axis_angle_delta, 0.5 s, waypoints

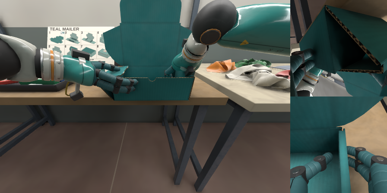R 596 -134 837, 72 0 -69, 1 -100 1, 21, tips 0 -19 145, 12 19 146, -12 19 146. L 489 70 876, 63 -71 -31, 77 58 26, 91, tips 0 54 146, 12 -54 147, -12 -54 146. Base. Head 0 28. Camera 190 0 962, 88 0 -47, 0 -100 0

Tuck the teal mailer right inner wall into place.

right position: -2.5 -0.1 4.6; rotation: -0.04 1.00 0.00 10.5; gripper: 2.6; thumb: 0.0 -0.4 0.0; index: 0.0 0.3 0.0; middle: 0.0 0.4 0.0
left position: 0.0 0.0 -0.4; rotation: -0.31 0.95 0.04 1.0; gripper: 7.6; thumb: 0.0 -0.3 0.1; index: 0.0 0.0 0.0; middle: 0.0 0.1 0.0
base: 0.0 0.0 0.0
